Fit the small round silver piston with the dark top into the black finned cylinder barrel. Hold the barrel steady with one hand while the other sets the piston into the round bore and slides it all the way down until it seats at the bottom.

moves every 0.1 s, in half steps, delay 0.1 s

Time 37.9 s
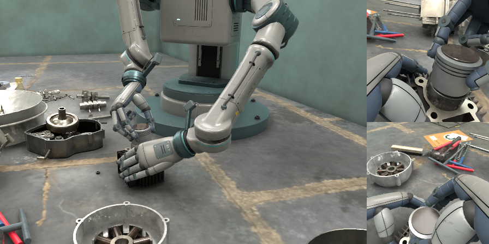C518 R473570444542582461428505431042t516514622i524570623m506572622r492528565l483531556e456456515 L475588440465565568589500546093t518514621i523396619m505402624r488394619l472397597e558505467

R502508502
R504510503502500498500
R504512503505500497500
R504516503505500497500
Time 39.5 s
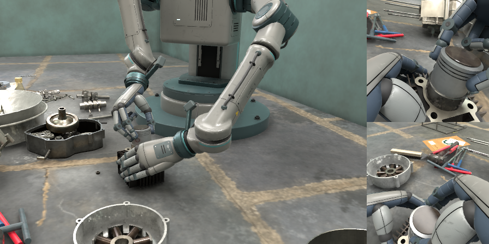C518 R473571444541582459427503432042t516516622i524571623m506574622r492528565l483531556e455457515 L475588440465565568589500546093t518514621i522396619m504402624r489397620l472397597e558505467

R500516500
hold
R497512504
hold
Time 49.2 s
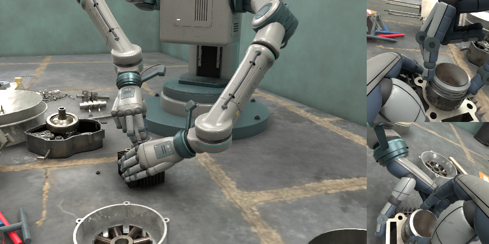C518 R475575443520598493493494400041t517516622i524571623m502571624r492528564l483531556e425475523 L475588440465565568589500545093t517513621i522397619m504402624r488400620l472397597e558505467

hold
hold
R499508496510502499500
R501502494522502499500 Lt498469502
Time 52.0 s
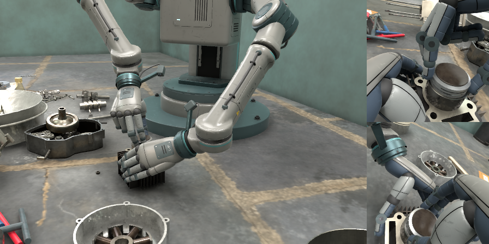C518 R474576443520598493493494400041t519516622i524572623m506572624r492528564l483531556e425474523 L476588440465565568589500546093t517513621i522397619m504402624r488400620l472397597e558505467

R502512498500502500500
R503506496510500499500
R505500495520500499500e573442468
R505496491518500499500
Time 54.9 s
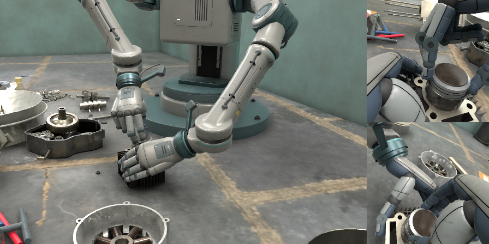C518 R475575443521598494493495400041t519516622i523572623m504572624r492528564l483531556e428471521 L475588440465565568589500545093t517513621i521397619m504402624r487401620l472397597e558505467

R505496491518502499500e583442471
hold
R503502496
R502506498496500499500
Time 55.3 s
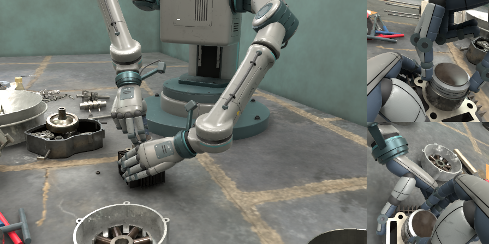C518 R475575443520598503493504400042t517514623i523571623m504571623r492528564l483531556e437465518 L476588440465565568589501545093t517513621i521397619m504402624r487401620l472397597e558505467

R500508498492500499500
R500506498490502499500
R501506496488502500500
R501506494486500500500
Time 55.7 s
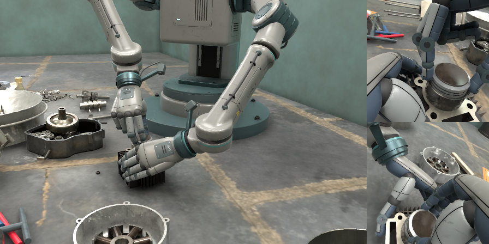C518 R475575443520598497493499400041t518514623i523571623m504570623r492528564l483531556e431469520 L476588440465565568589501545093t517513621i521397619m504402624r487401620l472397597e558505467

R501506494488500500500
R501508496t502547480i499488497m501473488
R503510496500502500500
R503510496510502499500
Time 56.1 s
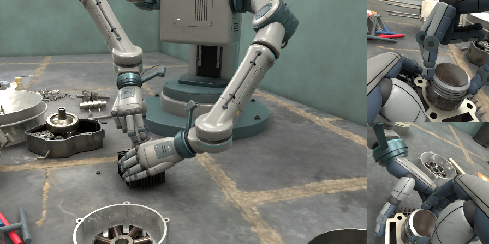C518 R475575443520598492493493400041t518516622i523572623m504572624r492528564l483531556e427472521 L476588439465565568589501546093t517513621i521397619m504402624r487401620l472397597e558505467

R502512498514500498500 Lt497468502i500530504r501505501
R503512496514500498500
R503512496510502497500
R502512498504502499500
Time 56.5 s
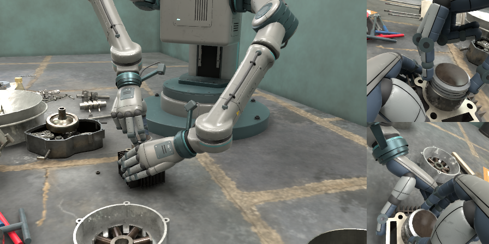C518 R475575443520598501493502400041t518514623i523570622m504570623r492528564l483531556e434467518 L476588440465565568589500545093t517513621i522397619m504402624r487401620l472397597e558505467

R502514500496500499500
R502514500490500501500
R502514498488502500500
R502514498490502499500
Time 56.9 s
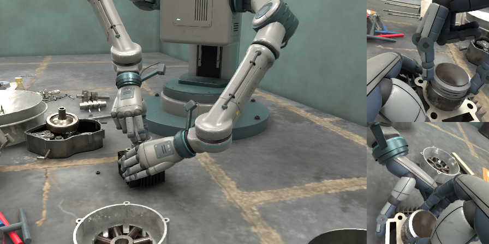C518 R475575443520598496493497400041t518514623i523570622m504570623r492528564l483531556e429471521 L475588440465565568589500545093t517513621i522397619m504402624r488401620l472397597e558505467

R502514498492502499500
hold
R503514496498500500500
hold
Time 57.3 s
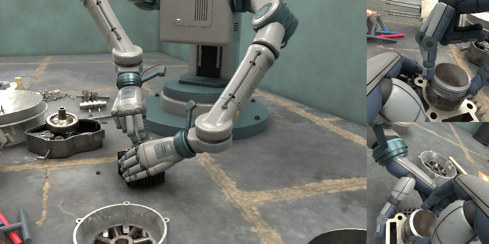C518 R475575443520598492493494400041t518515622i523572622m503571624r492528564l483531556e427473522 L475588440465565568589500546093t517513621i522397619m504402624r487401620l472397597e558505467

R502514498t502546481i499488498m502474489
R500510500t500523494i499494499m501487496r500500499 L499504504
R499504506t500499500i499500500m499500500r500500501 L500502502500500500500
R499500506500500500500t499497500i499502500m499502500r499500500
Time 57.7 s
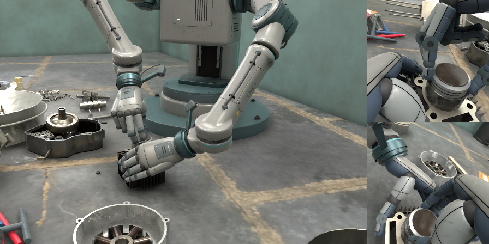C518 R475575443520598492493494400042t519516622i524573623m504573624r492528564l483531556e427472522 L475588439465565568589500546093t517513621i522397619m504402624r487401620l472397597e558505467

Rt499495500i500503500m499503500r500500499
R502500502508500503500t499490499i500510500m500511499r500500503l500499504 L500502500
R504498503517500510500t498495499i500512500m501511498r500501506l499500505e560452476
R502494500516500512500t498500500i500509500m503508498l500500506
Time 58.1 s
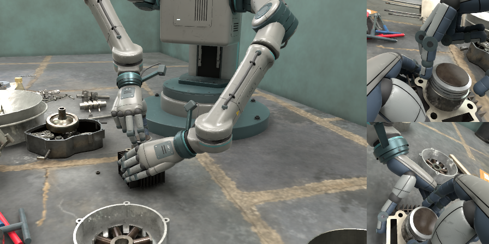C518 R475575444518598497493498400058t518508622i523581623m503581624r492528567l483531558e428470521 L475588440465565568589500545093t517513621i522397619m504402624r488401620l472397597e558505467

R498494498t498504500i500499500m502501499l500500506
Rm501498500r500501504l500500506
Rt499502500l500500505
Ri500498500r499502506l500502506
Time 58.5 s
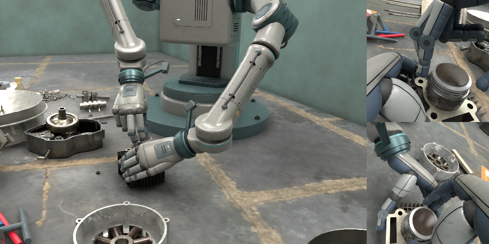C518 R474574444514599502493503400058t515511622i523583623m506584623r492530574l482531566e437464518 L475588440465565568589500545093t517513621i522397619m504402624r488401620l472397597e558505467

Rt500504500i500494500m501495500
Ri500494500
Rt500504500i500494500m500495500
Ri500495500m500496500
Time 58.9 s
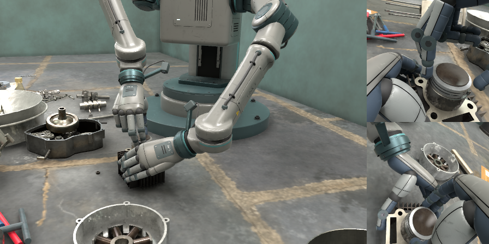C518 R474574444514599502493503400050t515514622i523578623m507580623r491532579l482532570e437464518 L475588440465565568589500546093t517513621i522397619m504402624r488401620l472397597e558505467

Rt500502500i500501500m500496500r500500499
Rt500498500i500499500m500500501
Rt501515497i499491499m500492498r500499497l501500499
Rt503531490i498482497m499483495r500499496l501499496
Rt504540484i498477495m499478492r500499496
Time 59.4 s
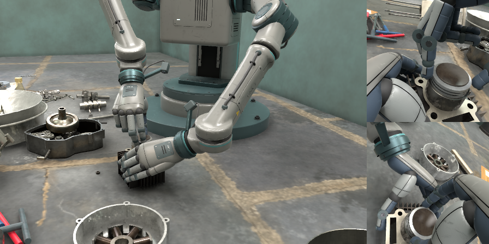C518 R474574444514599502493503400046t515517622i524577623m506578623r491532578l482532570e437464518 L475588440465565568589500546093t518513621i522397619m504402624r488401620l472397597e558505467

Rt504538485r500499496l502499496
R498502498t504540484i498475495m500477492r500499496l502500496
R499506496r500499496l501500496
R499508496498500500500t504540483r500499496l501499496
R498510498494500501500i497477495m499479493r500499496l500499496
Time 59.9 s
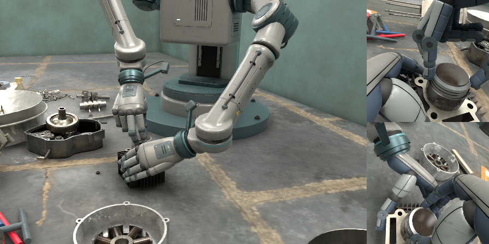C518 R474574444514599502493503400042t516518622i525574623m506575622r491530572l483531562e437464518 L475588439465565568589500546093t518513621i522397619m504402624r488401620l472397597e558505467

R500510500492500501500r500499496
R500510500490500501500r500499496l500500498
R498510500488500500500r500500496l500501498
R498510500488502500500r500500496
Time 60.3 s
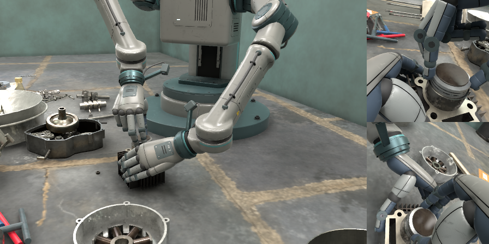C518 R474575444514599496493497400041t516519621i525574623m506575623r492528568l483530558e432468520 L476588439465565568589500546093t517513621i522397619m504402624r488401620l472397597e558505467

R498510502490502503500
R498510502492500501500r500500497
R498512502500500500500
R498514502510500499500
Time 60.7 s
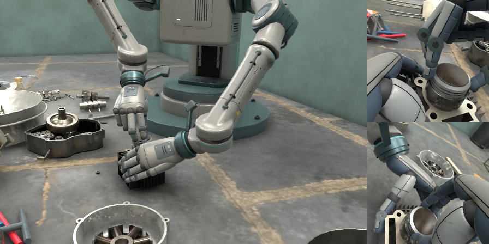C518 R474575444513599491493492401041t517520621i525576623m506576623r492529565l483531557e429470521 L476588439465565568589500546093t517513621i522397619m504402624r487401620l472397597e558505467

R500514502516500500500t502539484i496475494m500477492
R500514502518500499500
R498514500
R498516502
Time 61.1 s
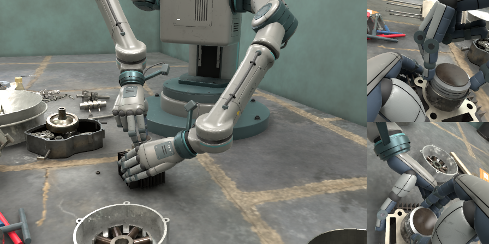C518 R474575443514599500493501400041t516519621i524575623m506575622r492529565l483531556e436465518 L476588439465565568589500546093t517513621i522397619m504402624r487401620l472397597e558505467

R497518506498502502500i497478495m500481494
R497518506490502503500
R497516504488500502500
R497516504490500501500t503541483m500479493
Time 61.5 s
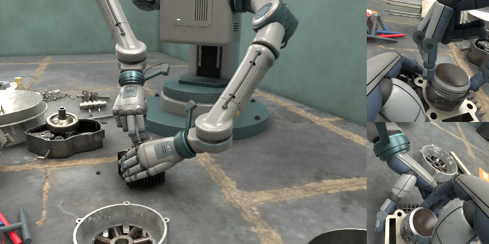C518 R474575444514599496493497400042t516518622i524574623m506575622r492529565l483531556e432468519 L476588439465565568589500546093t517513621i522397619m504402624r487401620l472397597e558505467

hold
Lt498468502i498529504m501517500r501506501
hold
L499502504
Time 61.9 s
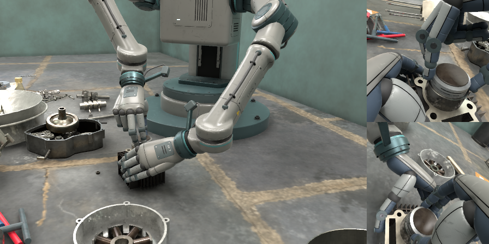C518 R474575444514599493493494400041t517519621i524575623m506575623r492529565l483531556e431469520 L476588439465565568589500546093t517513621i521397619m504402624r487402620l472397597e558505467

hold
R500512502506500501500
R502506498518500499500
R505498495522500499500
R503498494
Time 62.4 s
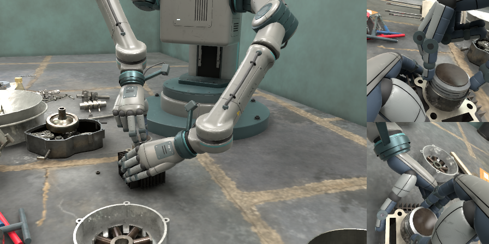C518 R475575443514599501493502400042t516518622i524574623m506575622r492529565l483531556e435466518 L476588439465565568589500546093t517513621i521397619m504402624r488402620l472397597e558505467

R503500496
R502504498498500500500
R500508498492500499500t504544482i498481496m500482494
R500508500490500501500
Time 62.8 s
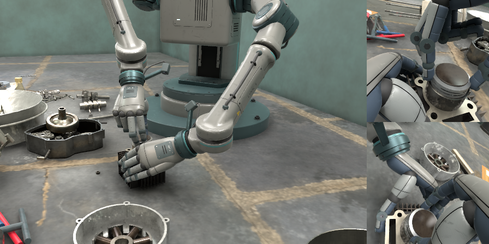C518 R475575443514599502493503400042t516516622i524572623m506573622r492529565l483531556e440463517 L476588439465565568589501546093t518513621i521397619m504402624r488402620l472397597e558505467

R500508500488500500500
R502508500486500500500
R502508500486500500500
R502510500490500501500i497479495m499480493
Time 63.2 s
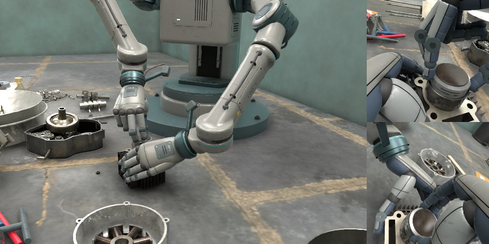C518 R475575443514599493493494400042t516517622i525573623m506574623r492529565l483531556e432468519 L476588439465565567589501546093t517513621i521397619m504402624r488402620l472397597e558505467

R502510500498500500500
R502512500508500499500
R502514500514500500500
R502514502516500500500
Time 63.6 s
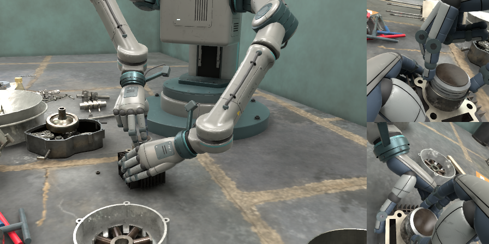C518 R475575443514599496492498400041t516518622i525573623m505575623r492529565l483531556e434467519 L476588439465565568589500546093t517513621i521397619m504402624r487402620l472397597e558505467

R502514500514500500500
R502514500506500499500
R502514502498500500500
R501516504492500501500
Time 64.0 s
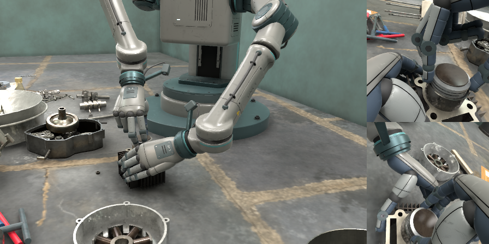C518 R475575443514599501492502400041t516517622i525572623m504574622r492529565l483531556e438464517 L476588440465565568589500545093t517513621i521397619m504402624r488402620l472397597e558505467

R501514504488500500500
R500514502490500501500
R500514502492500501500
hold
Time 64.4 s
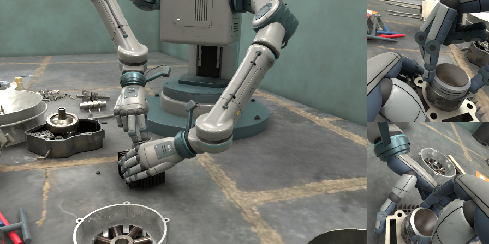C518 R475575443513599494493494400041t516518622i525573623m504574623r492529565l483531556e432468519 L476588439465565568589500546093t517513621i521397619m504402624r488402620l472397597e558505467

hold
Rt505541483i496477494m501478492
hold
R502512502500500500500
R502506502504500499500
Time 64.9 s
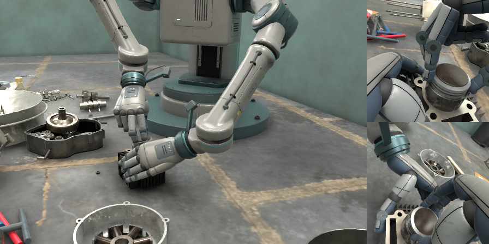C518 R475575443513599492493493400041t516519621i525574623m505575623r492529565l483531556e431469519 L476588439465565568589500546093t516513621i521397619m504402624r487402620l472397597e558505467

R504500503506500499500
R504494503508500499500
R504490501508500499500
R504486499506500499500
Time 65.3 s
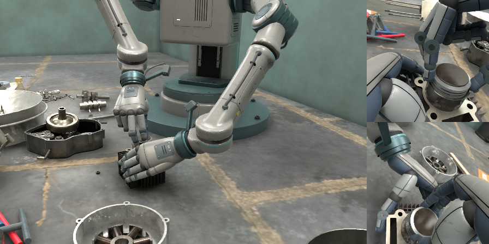C518 R475575444514599498493499400041t516518622i525574623m504575623r492529565l483531556e434466519 L476588439465565568589500545093t517513621i521397619m504402624r488402620l472397597e558505467

R502484498
R502484498498500500500
R502486498494500499500
hold
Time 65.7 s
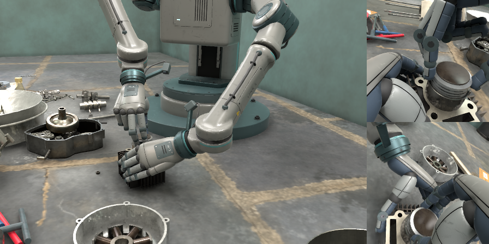C518 R475574444514599498493499400041t516518622i524574623m504575623r492529565l483531556e435465519 L476588440465565568589501545093t518513621i522397619m504402624r488402620l472397597e558505467

hold
R502496500498500500500
R500502502
R500506502496500499500
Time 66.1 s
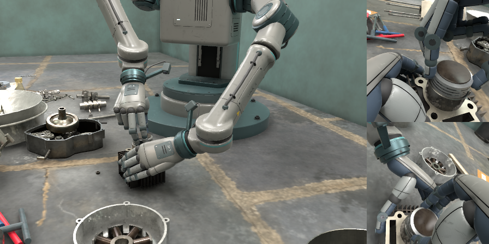C518 R475574444514599497492498400041t516518622i524574623m504575623r492529565l483531556e435465519 L476588440465565568589501545093t518513621i522397619m504402624r488402620l472397597e558505467

R500510502t504538485i497479495m501480492r500500498
R499514504498500500500t504539484i496478495m501479492
R499516504t505541483i496477495m501478492
Ri497477494
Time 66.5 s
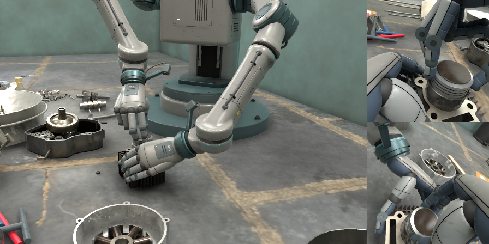C518 R475574444514599494493495400041t516518622i524574623m505575622r492528564l483531556e433467519 L476588440465565568589501545093t518513621i521397619m504402624r488402620l472397597e558505467

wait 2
R500518502
R502522502
R502524502 Lt497468502i500529504r499505501
R500524502
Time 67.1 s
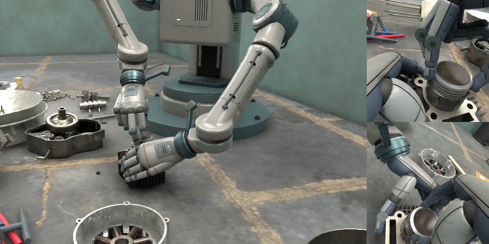C518 R475575444514599494493495400041t517518622i525573623m505574622r492528564l483531556e432467519 L476588439465565568589501545093t517513621i521397619m504402624r488402620l472397597e558505467

R499524504
R501526504
hold
hold
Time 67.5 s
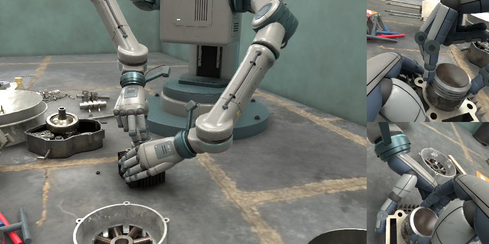C518 R475575444514599494493495400041t517518622i525573623m505574622r492528564l483531556e432468519 L476588439465565568589500546093t517513621i522397619m504402624r487402620l472397597e558505467

R501512504t501532490i497483497m501484495
R501502504500500500500t500512498i499494500m500495499r500500499
R501502504t500499500i500501500m500501500r500500501l500500501
R501502504t500497500i500503500m500503500r499500500l500500499
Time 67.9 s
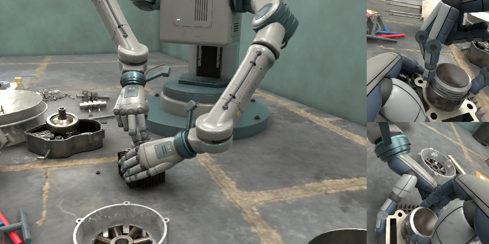C518 R475575444514599494493495400043t517517622i525575623m505576623r492528564l483531556e432468519 L476588439465565568589500546093t517513621i522397619m504402624r487402620l472397597e558505467

R502498502507500509500t501495500i500504500m500504500r500500499l500500499
R502494500510500518500t500492500i499508500m501508500r500501504l500499505
R500494498506500513500t499495500i499508500m502509500r500501506l500500510
Rt498499500i499503500m501503500l500500509
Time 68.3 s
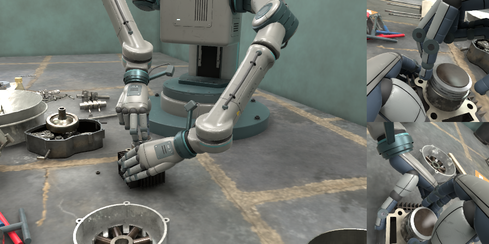C518 R475574444506600498493499400059t517510622i524583623m505585623r492529569l482530561e440462517 L476588439465565568589500546093t517513621i522397619m504402624r487402620l472397597e558505467

Rm501499500r500501503l500501508
R500502500t499502500m500497500r500501503l500501506
Rt499505500i500497500m500495500r500502506l500502506
Rm500495500
